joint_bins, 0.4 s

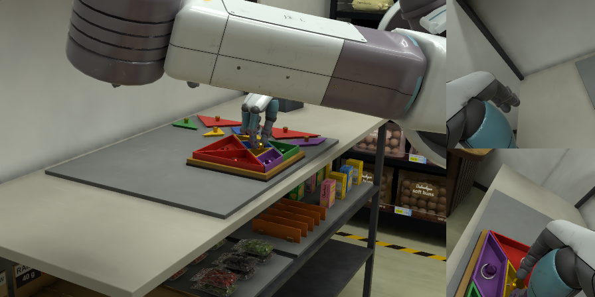R joints -23 66 52 118 103 -71 -49, 443 -522 77, 0 -1 -100, 58 82 0, 6, tips 21 39 153, 24 76 155, 9 55 88. L joints 128 27 -79 122 70 -101 91, 597 -63 325, 0 0 -100, -100 0 0, 119, tips 22 14 152, 30 -130 154, 6 -130 154. Torso joints 443. Camera 280 1070 549, 15 -94 -30, -99 -17 2

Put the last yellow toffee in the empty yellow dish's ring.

128 128 126 127 128 129 127 8 128 128 128 128 128 128 128 128 128 128 128 128 128 128 128 128 255 128 128 128 128 128 128 128 128 128 128
